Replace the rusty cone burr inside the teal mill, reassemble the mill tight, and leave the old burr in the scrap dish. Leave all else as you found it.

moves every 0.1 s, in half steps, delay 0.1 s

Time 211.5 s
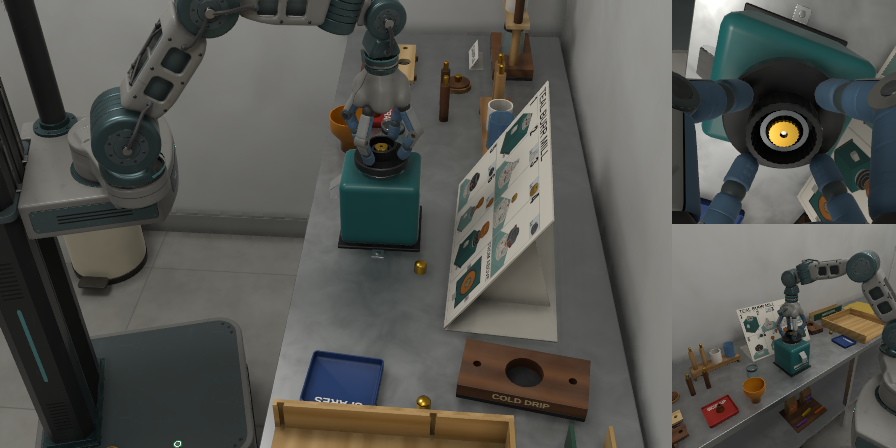C539 R518716568500600500589500455069t500456658i544500658m500544657r456500658e449635551

R500500500498478501500
hold
hold
Rt500506500i494500500m500494500r506500500
Rt500512500i488500500m500488500r512500500
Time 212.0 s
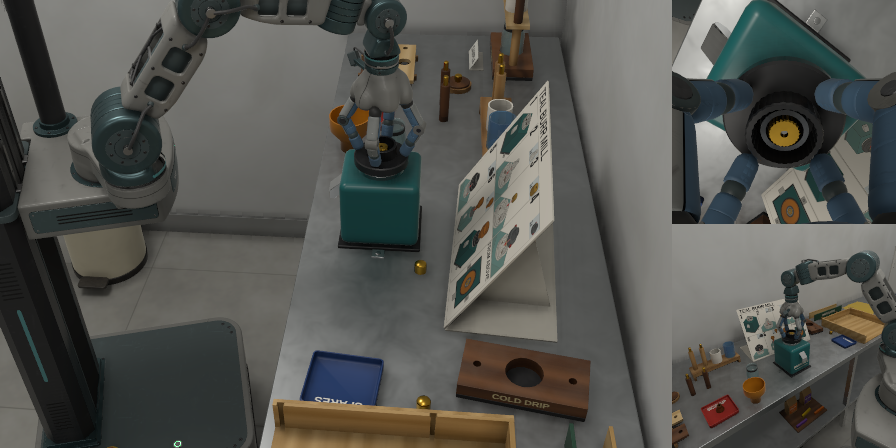C539 R518716568500600500596500472068t500457658i544500658m500544657r456500658e450635552

R500498500m500488500
R500498500500502500500t500503499i495500499m500495499r505500499e497506497
Rt500504498i492500497m500493497r507500497
R500500500500508500500t500507496i488500495m500490495r511500495
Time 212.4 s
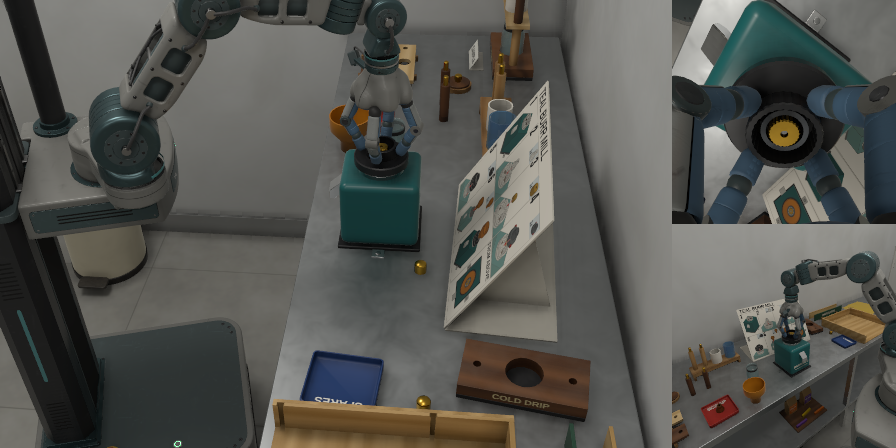C539 R518716568500600500596500471054t500464658i537500658m500536658r464500658e450636551

R500498500500542500500t500507497m500490496r510500496
R500498500500580500500i489500496
R500498500500598500500
R500496500500600500500
